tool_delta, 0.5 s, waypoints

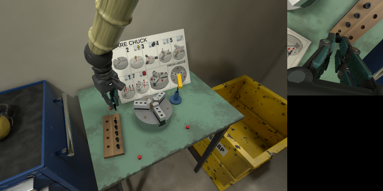R -154 465 426, -1 100 1, -77 0 -64, 12. Camera 582, -3 71 70, 100 4 0

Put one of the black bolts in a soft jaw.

R559427449500501425488
